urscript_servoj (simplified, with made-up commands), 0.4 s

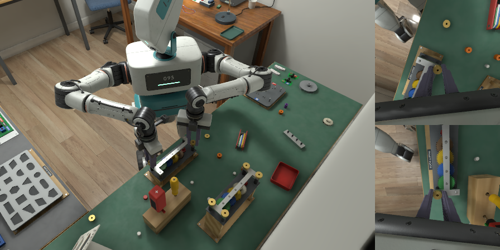R joints 118 31 -105 94 113 -89 128, 465 -140 112, 0 0 -100, 93 36 0, 24. L joints 108 22 -89 100 -72 95 -126, 406 51 113, 0 0 -100, 42 91 0, 23. Torso joints 222. Base. Camera 1072 -152 1029, -63 17 -76, 24 97 2
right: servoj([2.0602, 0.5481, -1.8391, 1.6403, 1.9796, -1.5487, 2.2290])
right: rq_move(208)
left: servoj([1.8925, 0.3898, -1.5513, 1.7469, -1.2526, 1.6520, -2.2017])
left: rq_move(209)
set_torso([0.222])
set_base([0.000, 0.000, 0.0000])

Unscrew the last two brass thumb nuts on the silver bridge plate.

right: servoj([1.9977, 0.5637, -1.7573, 1.6470, 1.9265, -1.5932, 1.5400])
right: rq_move(254)
left: servoj([1.9515, 0.3882, -1.6253, 1.7503, -1.2113, 1.5948, -1.5133])
left: rq_move(255)
set_torso([0.223])
set_base([0.000, 0.000, -0.0001])
